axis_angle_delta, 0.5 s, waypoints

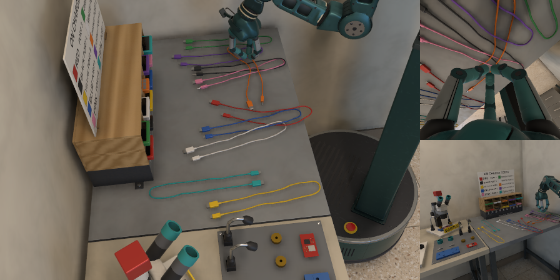R 389 107 78, -4 -11 -99, -72 -69 10, 5, tips 0 -11 152, 9 5 152, -10 6 152. Base. Camera -121 1105 1058, 35 -51 -78, -86 -50 -6

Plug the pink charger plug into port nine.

position: 11.4 11.6 1.4; rotation: 0.81 -0.55 0.22 12.2; gripper: 0.4; thumb: 0.0 0.1 0.0; index: -0.1 0.0 0.0; middle: 0.1 -0.1 0.0
base: 0.0 0.0 0.0
